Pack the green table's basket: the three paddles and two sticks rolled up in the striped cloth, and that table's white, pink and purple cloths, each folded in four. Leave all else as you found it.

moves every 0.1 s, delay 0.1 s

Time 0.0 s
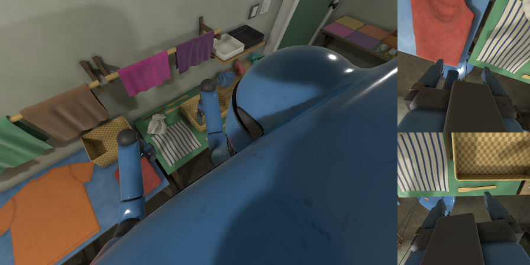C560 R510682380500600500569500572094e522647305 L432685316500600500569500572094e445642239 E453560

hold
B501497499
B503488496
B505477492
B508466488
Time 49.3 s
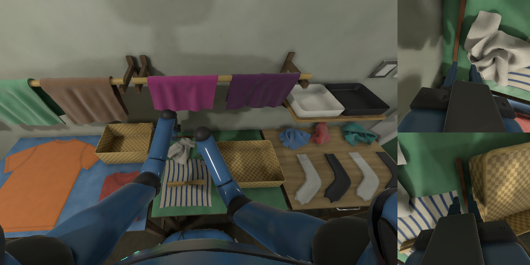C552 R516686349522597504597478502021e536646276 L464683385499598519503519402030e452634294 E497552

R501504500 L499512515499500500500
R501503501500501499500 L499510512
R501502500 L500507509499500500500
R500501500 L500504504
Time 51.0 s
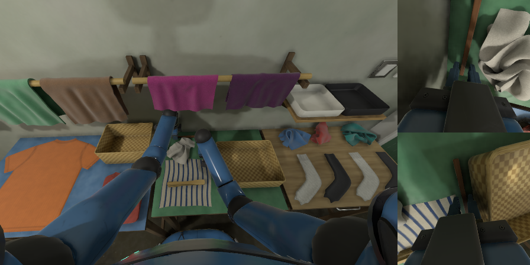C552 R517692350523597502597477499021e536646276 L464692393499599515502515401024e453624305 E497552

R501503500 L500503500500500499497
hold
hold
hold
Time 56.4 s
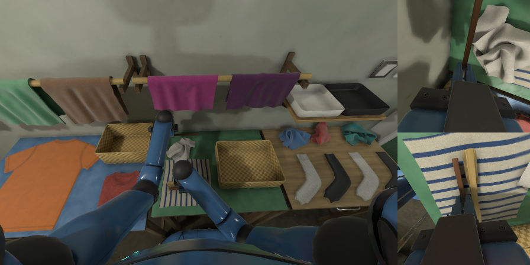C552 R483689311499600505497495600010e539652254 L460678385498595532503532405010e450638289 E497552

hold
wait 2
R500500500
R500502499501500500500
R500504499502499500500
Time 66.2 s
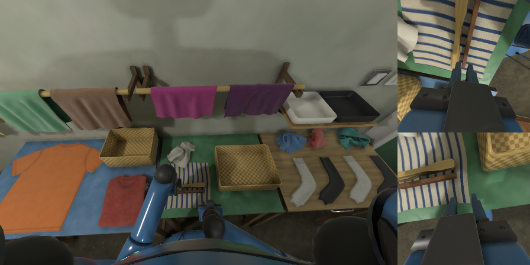C552 R510695294499586550600499503036e581646227 L468691310500600509503509400016e441652233 E497552

Re500480500 L500480500e500480500
Re499480500 L500480500e500480500
Re499481500 L500481500e500481500
Re499483500 L500483500e500482500
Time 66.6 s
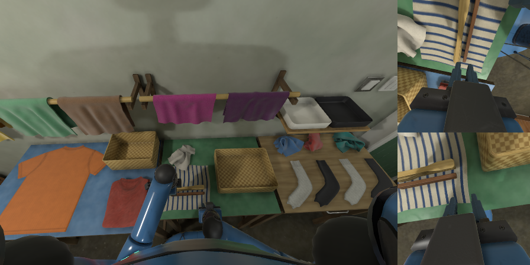C552 R510706294499586550600499503036e581647227 L468690310500600509503509400016e441653233 E497552

Re499485500 L500485500e500485500
R500499500e499488500 L500487500e500487500
Re499491500 L500490500e500490500
L500493500e500493500
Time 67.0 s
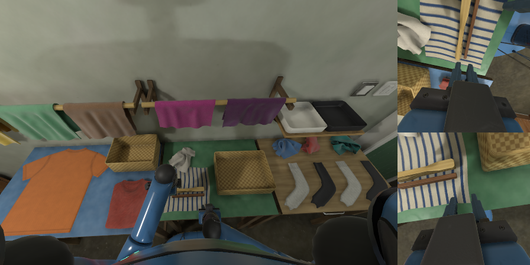C552 R510712294499586550600500503036e580647228 L468691310500600509503509400016e441653233 E497552

L500496500
hold
hold
hold
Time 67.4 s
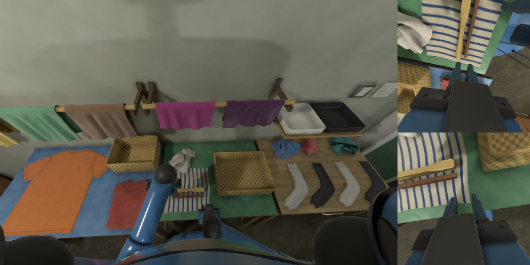C552 R510715294499586550600500503036e580648228 L468691310500600509503509400016e441654233 E497552

L499501498501496499500
L498504497502492499503
R499499500 L497505495502490499500
L497506495503489499505
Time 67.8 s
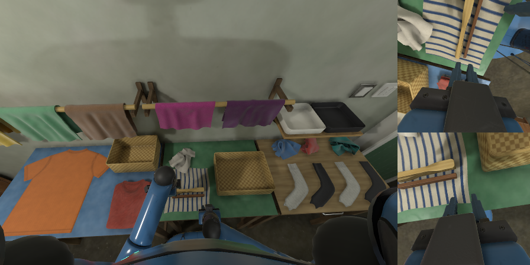C552 R510714294499586550600500503036e580648228 L468692309500599511511510401016e440653231 E497552

R499500500499499500500 L496506495503487499500
R499500500 L496507494503486498507
R498500500 L496508494504486498500
L495508494504486498500
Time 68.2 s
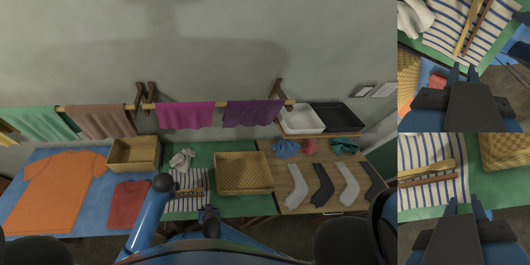C552 R509714294499587549600500504036e579648228 L466695307500599515531514406023e438653225 E497552

R499500500499500500500 L495508494504485497500
R499500501 L496509494504484497504
R498500501 L496509493504484497500
R498500500499500501500 L495509493504484497500
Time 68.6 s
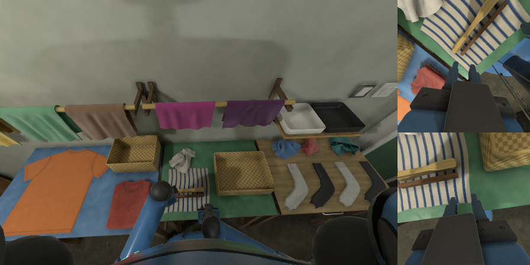C552 R509715294499587549600500504036e579648228 L464699304500598521553518417027e435651219 E497552

R499500500 L496508494504485496500
R499500501499500500500 L496508494504485496503
R498501501 L496508494504485496500
L497509495504486496500
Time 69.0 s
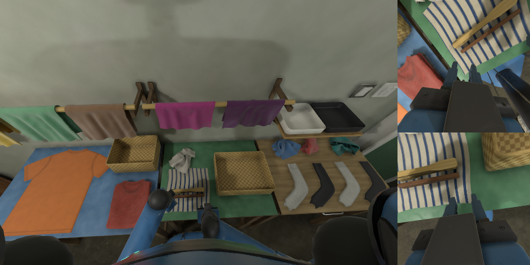C552 R508715294498588547600500504036e578648228 L462703301499596527573519434030e432649212 E497552

R499501500499500500500 L497509495503486496500
R498501500 L498508496503486496503
R498501501499500500500 L498508495503485495500
R498501501498500500500 L497508495504484495500
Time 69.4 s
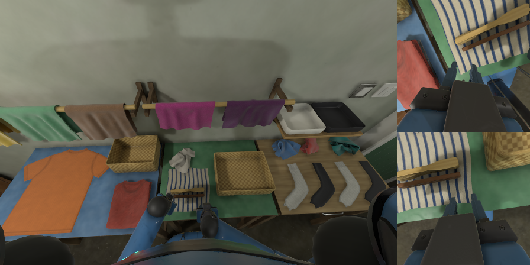C552 R507715294498589546600500504036e577649228 L461706299499595531585517450033e430647208 E497552

R498501501 L497508495504484495500
R497501500499500500500 L497508495503485494500
R497501501499500500500 L497508496503485494500
R498502501498500500500 L498508496503486495503
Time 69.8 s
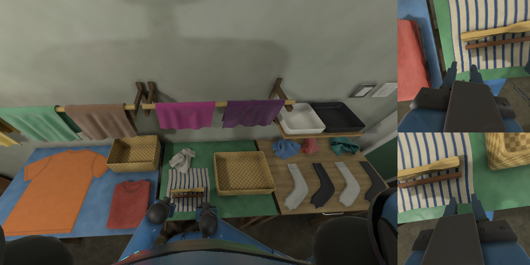C552 R506716295498590544600501504036e575649229 L459711297499593536597510476033e427645204 E497552

R498502501 L499508496503488495500
R498502501 L499508497503489495500
R498502501499500500500 L498508498502491496500
R499502501 L499507498501494497500
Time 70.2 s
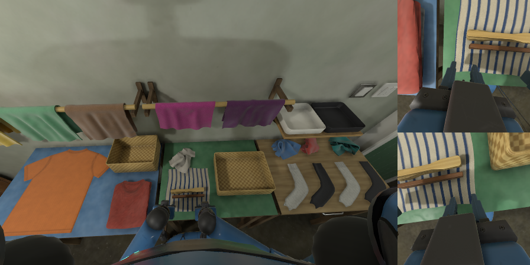C552 R505717295498590543600501504036e574650229 L459714296499592540600503495036e425644202 E497552

R499503500 L500507499501495498500
R499504500 L500508500501497499500
R499504501 L500508500501498499500
R499504501 L500507500501498499500
